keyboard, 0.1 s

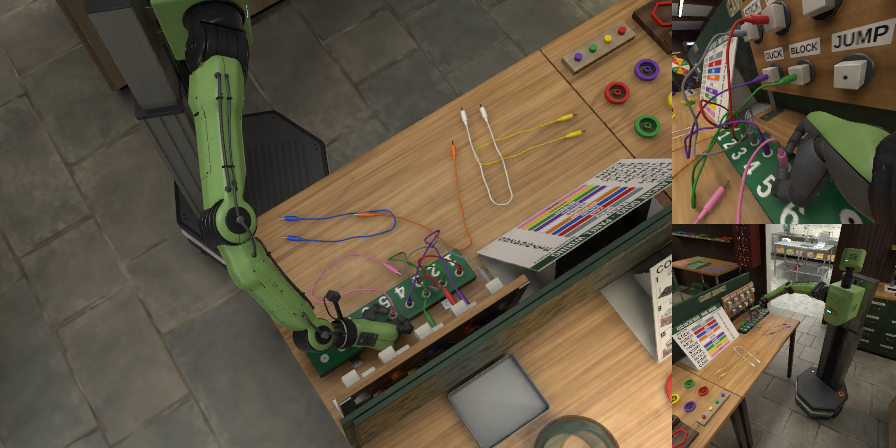R 32 1662 431, 36 72 59, 88 -4 -48, 9, tips 18 30 106, 18 64 107, 7 44 69, -10 41 62. Base. Camera 2512, -5 93 36, 100 6 0

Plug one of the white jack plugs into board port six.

> a11 r5 s7 q1 x1 thumb -1 0 0 middle 0 0 1
